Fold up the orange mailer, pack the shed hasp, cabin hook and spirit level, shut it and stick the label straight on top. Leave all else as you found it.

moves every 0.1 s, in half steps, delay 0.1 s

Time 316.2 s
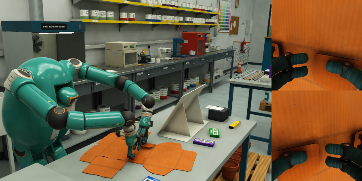C514 R500657570515591540531458585027t500477630i512521631m488521631e421596522 L510655593485590460531543585027t500523630i512479630m488479630e479590678

R497454486498500501500t500501500 L508454510502500499500
R493438473 L513438525
R485444465500500500500 L512444534e506462530
R486442467495500504500 L512444534506500498500e508458523
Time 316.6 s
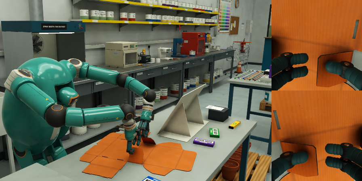C514 R498646564515591538532459586026t500478630i512521631m488521631e419591517 L512644598485591461531542585026t500522629i512479630m488479630e481584683

R486440467489500506500 L513440536513500495500
R467458450486500507500 L509458561517500494500
R448476431483500506500 L507476587517500494500
R435494423483500506500 L503494599517500494500
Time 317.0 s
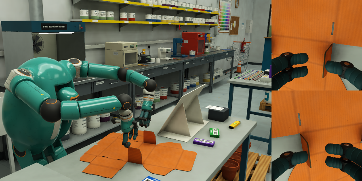C514 R493637555511595530533468589026t500478630i512521631m488521631e417584513 L515635608489595470533532589026t500522629i512479630m488479630e482577688

R431504425484500508500e445480452 L497504601516502497500
R430516434487500507500e442484457 L492516596514502497500
R428528441489498506500 L484526593511500496500
R426534446491498503500 L479534590509500497500e476492570
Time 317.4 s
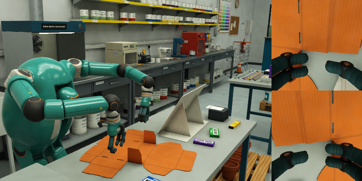C514 R478639539507598519534479592026t500478630i512521631m488521631e405580502 L514637630493598481534521592026t500522629i512479630m488479630e479574703

R425540450492500503500 L474540588508500499500
R426542452493500505500 L472542584508500499500
R430538457493500505500 L475538579506500498500
R457524475 L485524548504500499500
